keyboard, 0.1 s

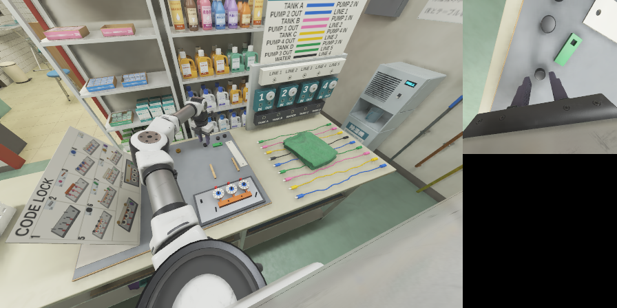R -150 582 642, -1 100 0, 88 1 -48, 37. Base. Camera 630, 0 73 68, 100 0 0

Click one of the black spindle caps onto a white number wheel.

> f5 x1
